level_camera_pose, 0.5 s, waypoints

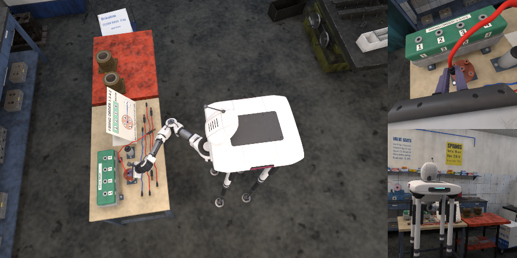R -525 1832 493, -71 71 -5, -6 1 100, 15. Base. Camera 2018, -3 91 42, 100 3 0
R369958373429571495494501600015 B500500500

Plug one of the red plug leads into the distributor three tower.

R360967372429570495494501600000
